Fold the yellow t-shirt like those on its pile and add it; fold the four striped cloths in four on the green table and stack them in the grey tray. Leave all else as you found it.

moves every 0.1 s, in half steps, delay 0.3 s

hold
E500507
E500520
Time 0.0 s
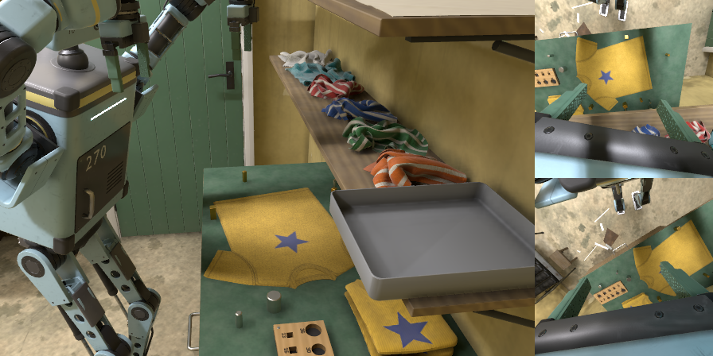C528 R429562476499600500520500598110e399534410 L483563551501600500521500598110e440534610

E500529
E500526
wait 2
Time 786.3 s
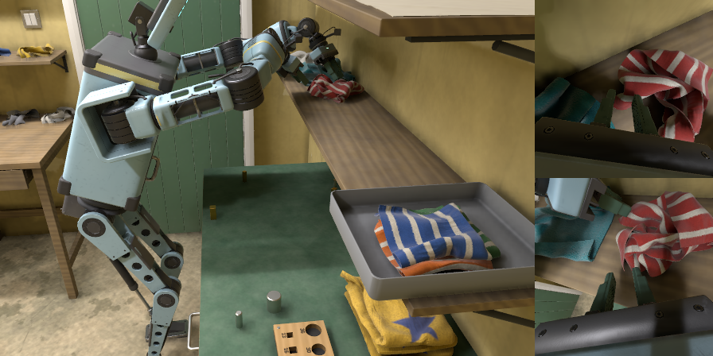C528 R534604631559571539555500416028e485582536 L568604647553576462441500419027e467590680

R502502502 L502504500500502500500
R504502504500500500497 L502506502498504500500
R503504506 L502510502498504500500
R505506507500502500500 L502512504498506500500
R509510509500504500500 L502516502496510502500
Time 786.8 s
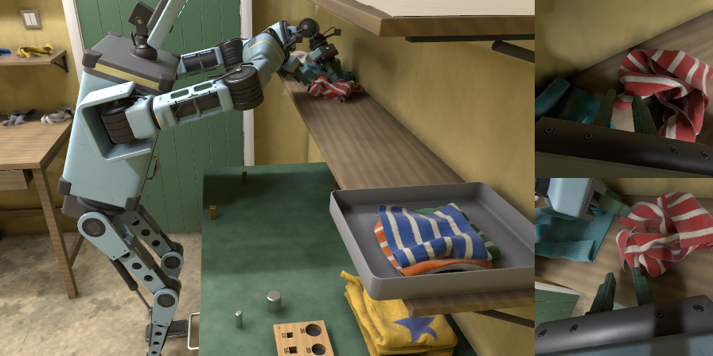C528 R534604631559571539555500416028e485582536 L568605647553576461441500419027e467590680

R511512511500504500500 L504518502496512502500
R511514511500504500500 L504518500496510500500
R511514511 L502516498498506500500
R511514507500502498500 L500512500
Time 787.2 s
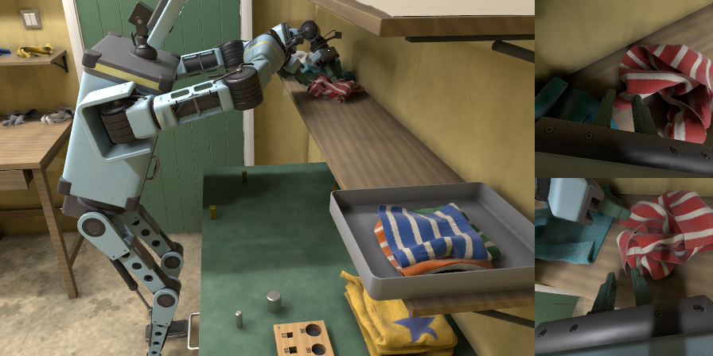C528 R535606633560571537553500415025e485583538 L568608648550575456436498423027e468591679

R509512505500502498500 L500508500
R506508503500502500500
R504506502 L500504500
hold
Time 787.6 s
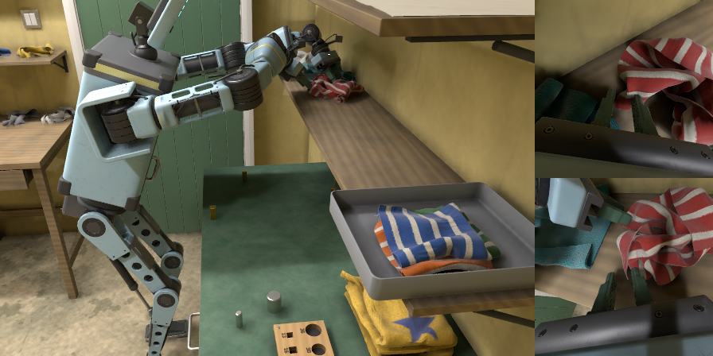C528 R538609635561570536551500414025e485584541 L569611648548574453433497426027e469593677

hold
hold
hold
L500502500
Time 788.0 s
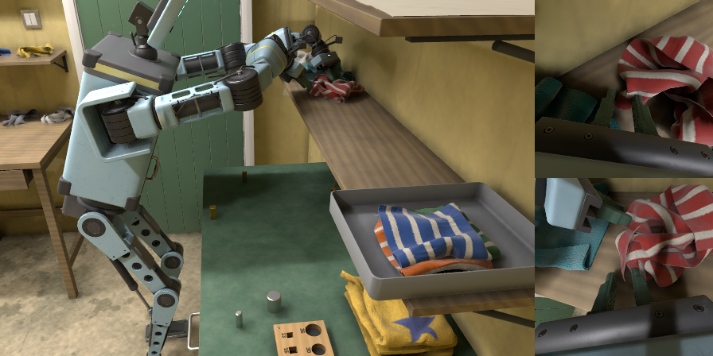C528 R538610635561571536551500414025e485585542 L569612648548574453433497426027e468593678

L500504500
L500506500
L500508500
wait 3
L500508500500500502496
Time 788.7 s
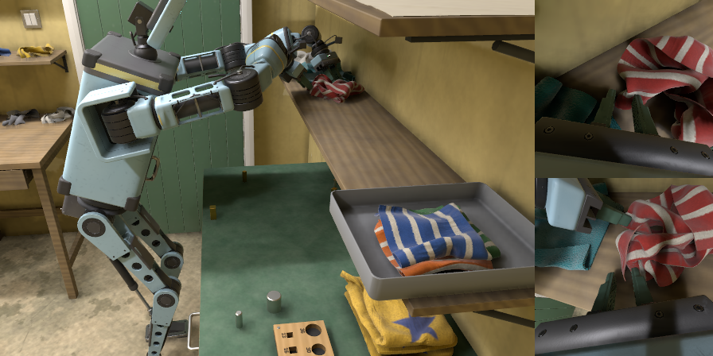C528 R538610635561571536551500414025e485585542 L569612648549574453433497426027e468594678

hold
L500508500500500502496
L500506498
L498506498500500504497
hold
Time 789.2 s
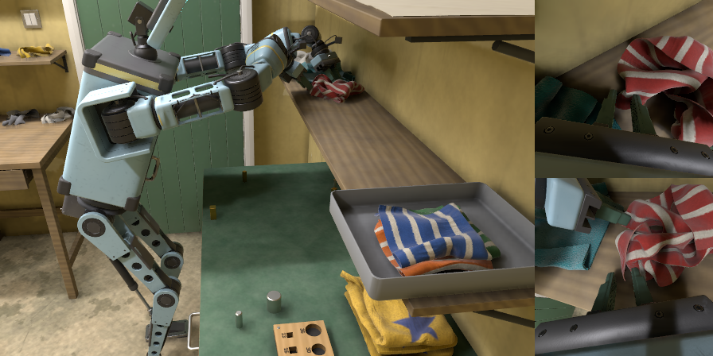C528 R538610635561571536551500414025e485585542 L569612648549574453433496426023e468594678

L500506498498500504497
hold
L498506498498500504497
L498506498498500504500
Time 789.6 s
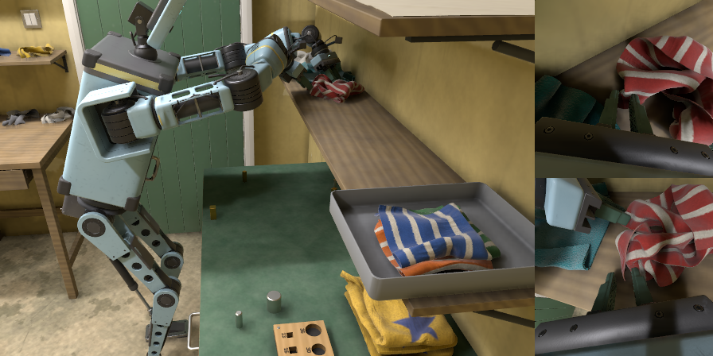C528 R538610635561571536551500414025e485585542 L568612648548574452433495426018e468593678

L498506498498500504497
L498506496
L498506496500500504497
hold
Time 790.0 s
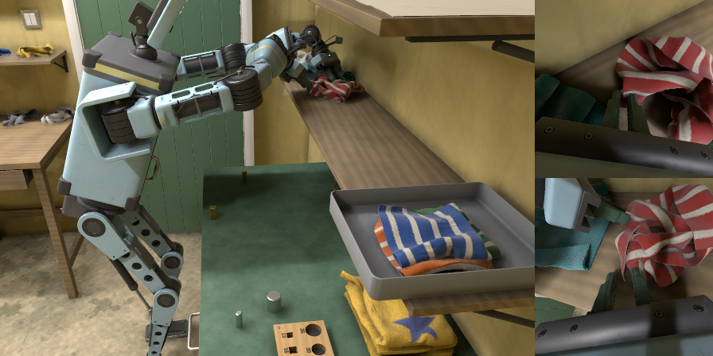C528 R538610635561571536551500414025e485585542 L568612647546573451434492426012e469593677

hold
L500508498
hold
hold
